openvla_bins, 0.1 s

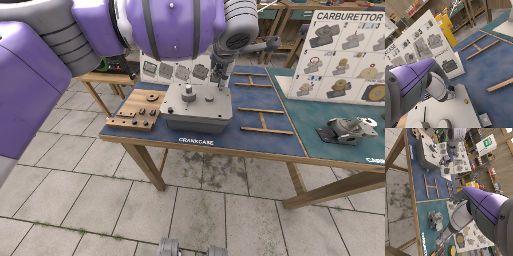R 413 -15 155, 36 40 85, -54 -65 53, 96, tips 15 -12 123, 21 106 124, 4 106 125, -13 107 122. L 97 -155 447, 1 60 80, -4 80 -60, 10, tips 15 -29 125, 15 -65 126, 7 -44 74, -10 -40 66. Base. Camera 353, 0 -63 -77

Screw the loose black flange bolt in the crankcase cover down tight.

128 128 128 128 128 128 255 128 128 128 128 128 128 128 128 128 128 128 128 128 128 128 128 100 94 27 128 128 128 128 128 128 128 128 128 128 128 128 128 128 128
